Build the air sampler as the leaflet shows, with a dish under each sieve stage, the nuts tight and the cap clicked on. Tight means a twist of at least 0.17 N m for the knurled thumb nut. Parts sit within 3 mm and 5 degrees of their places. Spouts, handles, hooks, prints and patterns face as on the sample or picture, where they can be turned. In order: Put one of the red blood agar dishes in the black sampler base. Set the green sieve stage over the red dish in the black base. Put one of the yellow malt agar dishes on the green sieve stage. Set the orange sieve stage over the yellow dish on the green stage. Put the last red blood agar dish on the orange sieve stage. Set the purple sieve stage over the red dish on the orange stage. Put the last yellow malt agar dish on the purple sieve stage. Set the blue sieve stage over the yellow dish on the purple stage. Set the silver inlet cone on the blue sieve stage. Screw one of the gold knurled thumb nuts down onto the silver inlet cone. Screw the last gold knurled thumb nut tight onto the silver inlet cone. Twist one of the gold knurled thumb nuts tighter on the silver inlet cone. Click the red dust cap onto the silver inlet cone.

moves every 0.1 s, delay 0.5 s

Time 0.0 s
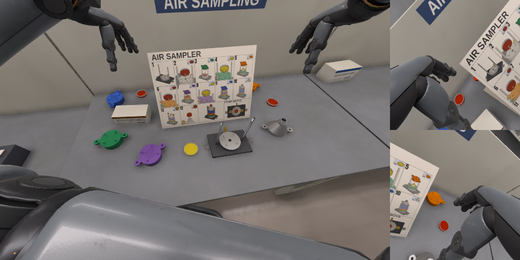C555 R577546346500600500520500598096t517487622i529606624m506607625r482607621e619542260 L443551356500600499480499402096t517513622i529394623m506393625r482393621e378542276

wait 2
Rr501490501
Rr504458495
Rr505437468
Rr504447448
Rr501475453
hold
Rr500500492
Rr500500497
R502504502t500506502i499494501m500494500
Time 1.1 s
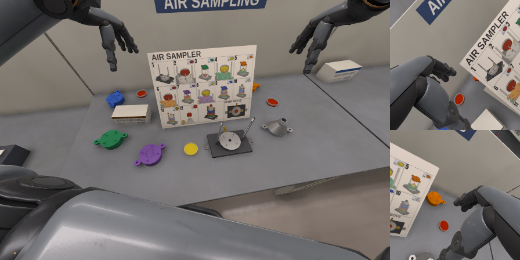C555 R577546346500600500520500598096t517487622i529606624m506607625r486565615e619542260 L443551356500600499480499402096t517513622i529394623m506393625r482393621e378542276

R504510506500501500500t500511502i499489501m500488500
R508518511t500512502i499493501m500488500
R512526515500502500500t500506500i500495500m500495500
R516534519500503500500t500503500i500496500m500496500
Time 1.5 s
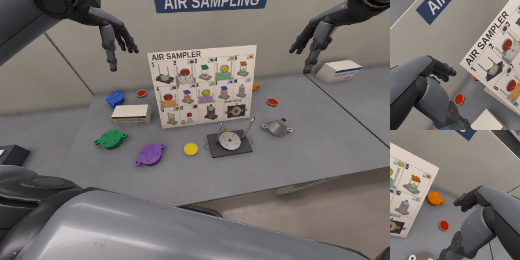C555 R577546346500600500520500598096t517487622i529606624m506607625r487540568e619542260 L443551356500600499480499402096t517513622i529394623m506393625r482393621e378542276

R518539523500503500500t500498500i500499500m500499500
R519542525500503500500t500509501i500496501m500493500r500500499
R519544525500503500500t500502500i500499500m500499500r500501500
R519543525501503500500t500507500i500496500m500497500r500500499
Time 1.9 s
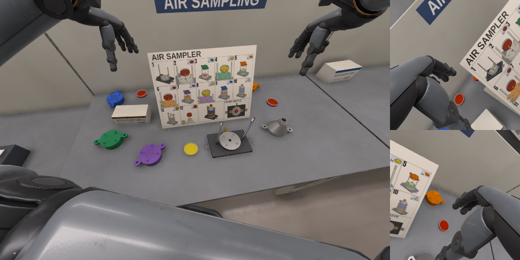C555 R578550349500600500521500598083t517497624i528596625m506597625r487540567e619544260 L443551356500600499480499402096t517513622i529394623m506393625r482393621e378542276

R519543524501504499500t500515500i499491500m500493499r500500497
R519543524501504499500t500500499i500501500m500499500r500500501
R520543525501503500500t500494499m500504500e491519511
R519541524500503500500r500500502e489519513
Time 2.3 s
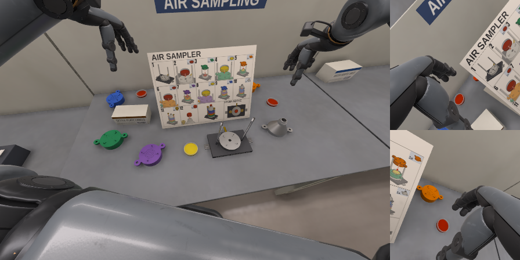C555 R586567358500600499526501597078t517499624i528594625m506593625r487540566e619549260 L443551356500600499480499402096t517513622i529394623m506393625r482393621e378542276

R517539522500503500500
R514533519501503499500m500501500
R511527515
R508521511501501500500
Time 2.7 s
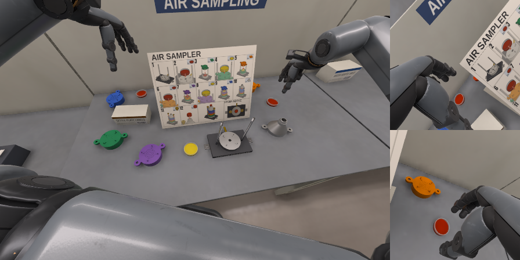C555 R594586369500600500531500595059t517511625i527587625m506587624r487540565e617556263 L443551356500600499480499402096t517513622i529394623m506393625r482393621e378542276

R505516506
R503510503
hold
hold
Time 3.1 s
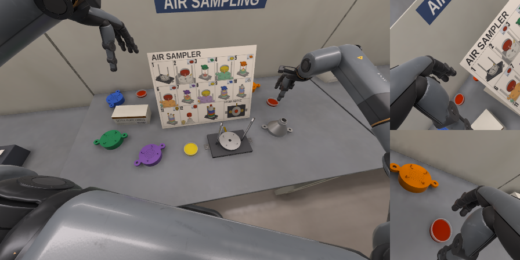C555 R602603378500600499535501594075t517501624i528592625m506593624r487540567e612563268 L443551356500600499480499402096t517513622i529394623m506393625r482393621e378542275

hold
R500500499500501500500
hold
R500502500
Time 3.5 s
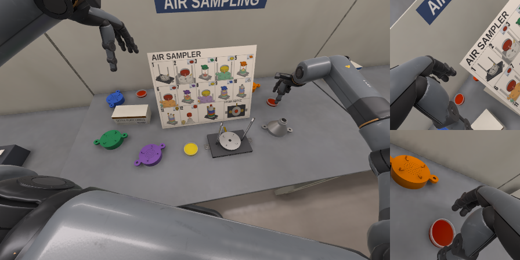C555 R604610382500600500535500594075t517501623i528593625m506593624r487540567e610565271 L443551356500600499480499402096t517513622i529394623m506393625r482393621e378542276

R499504501
R499506500
R499506500
R499505500
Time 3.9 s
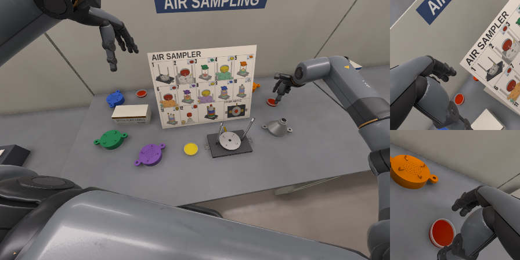C555 R604610382500600500536500593075t517501623i528593625m506593624r487540567e610565271 L443551356500600499480499402096t517513622i529394623m506393625r482393621e378542276

R499505500
R500506500
R500506500
R500506500
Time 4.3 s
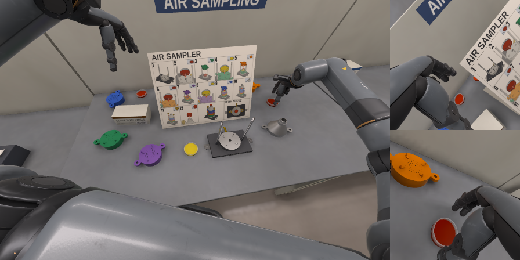C555 R604612382500600500536500593075t517501623i528593625m506593624r487540567e610566271 L443551356500600499480499402096t517513622i529394623m506393625r482393621e378542276

R500506500
R500506500
R500505500
R500505500
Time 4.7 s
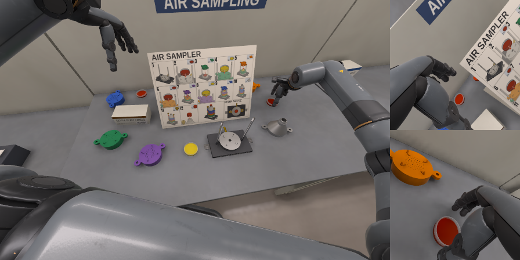C555 R604615382500600500536500593075t517501623i528593625m506593624r487540567e610567271 L443551356500600499480499402096t517513622i529394623m506393625r482393621e378542276

R500505500
R500506499
R500506499
R500505500
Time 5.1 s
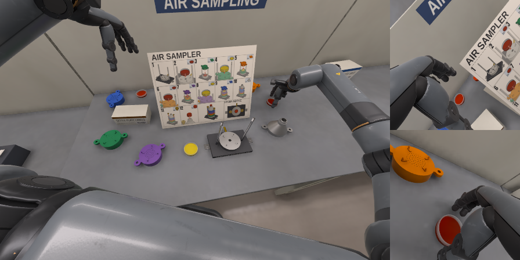C555 R604617382500600500536500593075t517501623i528593625m506593624r487540567e609568271 L443551356500600499480499402096t517513622i529394623m506393625r482393621e378542276

R500500500
hold
hold
hold
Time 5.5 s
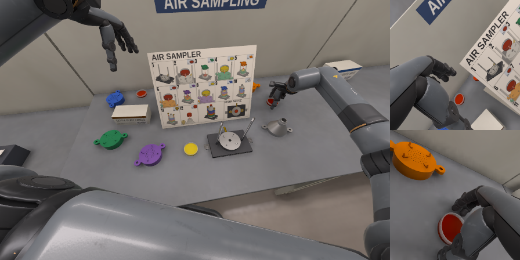C555 R604620382500600500536500593075t517501623i528593625m506593624r487540567e609569271 L443551356500600499480499402096t517513622i529394623m506393625r482393621e378542276

hold
hold
R500499500
hold
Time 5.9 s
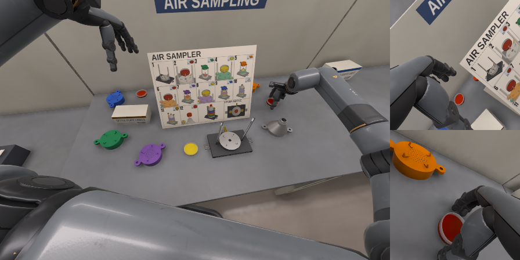C555 R604620382500600500536500593075t517501623i528593625m506593624r487540567e609569271 L443551356500600499480499402096t517513622i529394623m506393625r482393621e378542276

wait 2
Rt500506500i500497499m500495500
hold
Ri500496500m500495500
Rt500505500i499494500m500495500
Rt500505500i499494500m500495500
Rt500505500i500495500m500495500
Rt500505500i499495500m500495500
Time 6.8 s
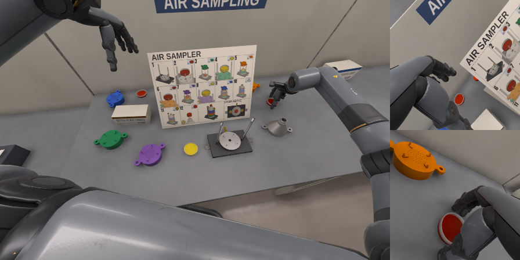C555 R604620382500600500536500593071t517503624i528591625m506591624r487540567e609569271 L443551356500600499480499402096t517513622i529394623m506393625r482393621e378542276

Rt500504500i499495500m500495500
Rt500504500i500495500m500495500
Rt500501500i500499500m500499500
Rt500506500i500499500m500499500r500500499
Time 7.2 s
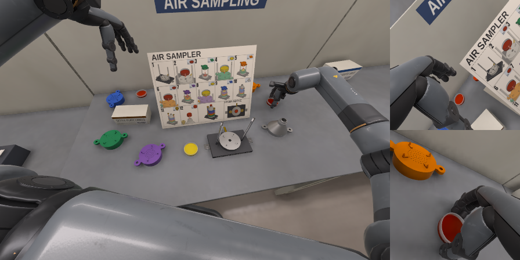C555 R604620382500600500536500593058t517510623i527584624m506585625r487540567e609569271 L443551356500600499480499402096t517513622i529394623m506393625r482393621e378542276

Rt500510499i500497500m500497499r500500497
R500495500t501511499i500496500m500496499
R500487500t501511499i500494500m500494499r500500497
R496478496500498500500m500493499r500500497
R489471490500497499500r500500497
R482465483500496499500r500500497
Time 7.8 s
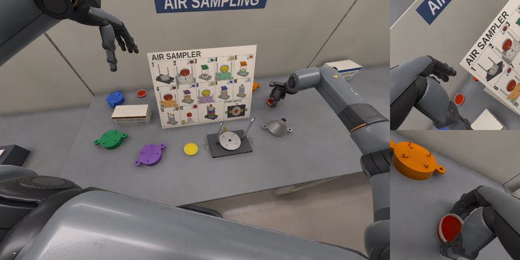C555 R604620382500600500536500593053t517511624i527581625m506581625r487540567e609569271 L443551356500600499480499402096t517513622i529394623m506393625r482393621e378542276

R475462477500494500500
R471463473500493501500t501511499r500501497
R469463472499493501500
R469463471499494500500e507490491
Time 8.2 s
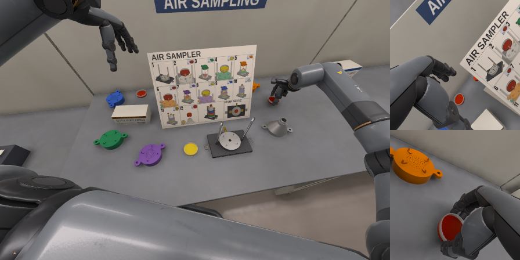C555 R603614381500600500535500594051t517513623i527580625m506581625r487540563e610567270 L443551356500600499480499402096t517513622i529394623m506393625r482393621e378542275

R468463471500494500500r500501498e506489492
R468464471499493501500e505487494
R468464471499492500500e503487497
R466469469499492500500
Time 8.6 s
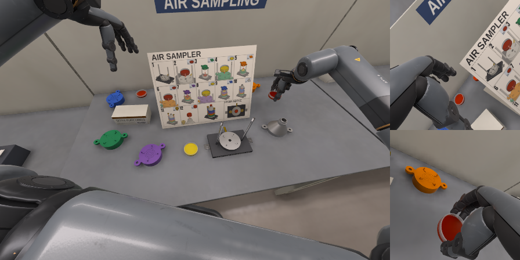C555 R593599372500600501528499596051t517513624i527580625m506581625r487541559e616561264 L443551356500600499480499402096t517513622i529394623m506393625r482393621e378542276

R463475467500492501500
R461484465499492501500
R459493463499491500500
R459499463499491500500
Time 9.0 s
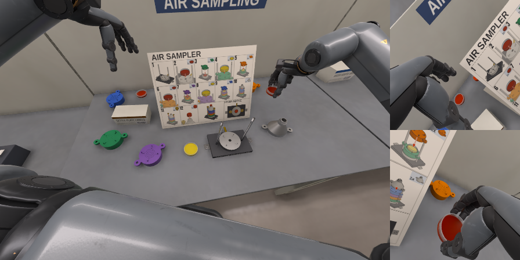C555 R579583360500600501518499598051t517513624i527580625m506581625r487542557e619556260 L443551356500600499480499402096t517513622i529394623m506393625r482393621e378542276

R459502463499491500500
R459505463500491501500
R460510463500491501500
R467521469499493500500e497513506
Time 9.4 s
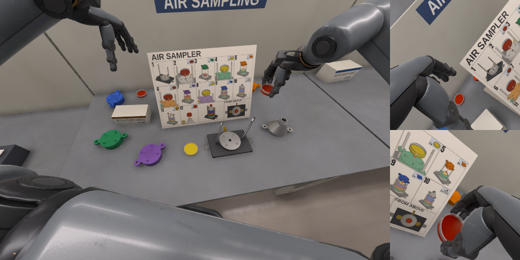C555 R564572346500600501506499600051t517513624i527580625m506581625r486542556e620552258 L443550356500600499480499402096t517513622i529394623m506393625r482393621e378541276

R476536479499495500500
R486547488
R495549495500498500500
R500545499
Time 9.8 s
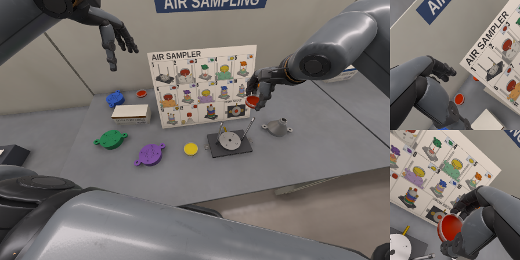C555 R546573329501600501493499600051t517513624i527580625m506581625r486542556e620551259 L443551356500600499480499402096t517513622i529394623m506393625r482393621e378541276

R501538500
R501529500
R500520500
R500512500
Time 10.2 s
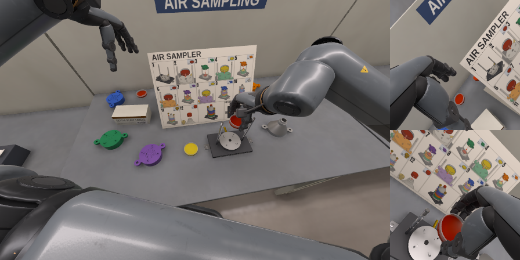C555 R535587319501600500485500599051t517513624i527580625m506581625r486542556e619558259 L443551356500600499480499402096t517513622i529394623m506393625r482393621e378542276

hold
hold
R500500500
R500500500
